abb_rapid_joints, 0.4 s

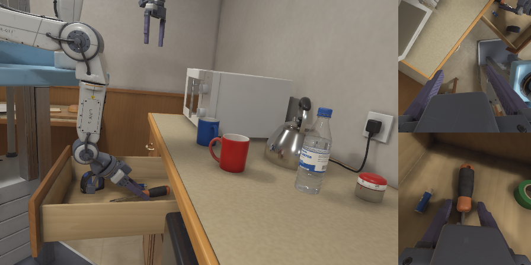R joints -40 87 99 -17 -53 -2, 630 185 17, 38 63 -68, 85 -52 0, 47. L joints 62 -5 112 0 73 -62, 417 445 527, 0 0 -100, 0 -100 0, 80. Torso joints 821. Camera 1139 -423 447, -46 86 -25, 86 49 11
T_ROB_R: MoveAbsJ [-40.3,86.6,99.1,-16.7,-52.8,-2.2], vmax, fine, tool0;
T_ROB_R: g_MoveTo 47.1;
T_ROB_L: MoveAbsJ [62.2,-5.4,112.4,0.0,73.0,-62.2], vmax, fine, tool0;
T_ROB_L: g_MoveTo 80.0;
Set_torso [821.4];

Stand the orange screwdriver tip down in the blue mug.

T_ROB_R: MoveAbsJ [-43.3,81.4,92.3,-17.6,-30.6,2.9], vmax, fine, tool0;
